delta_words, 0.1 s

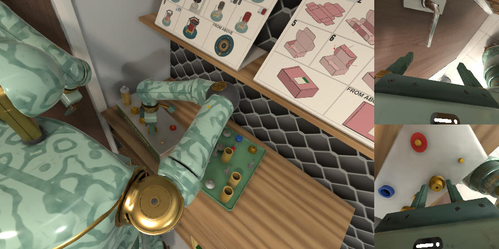R -103 667 538, -1 100 0, 11 0 -99, 47. L -420 490 502, -63 74 24, 60 65 -47, 110. Base. Camera 772, 6 76 64, 100 -8 0

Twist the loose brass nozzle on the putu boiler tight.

R up 1 near 1 ccw 4 L right 0 B500500500
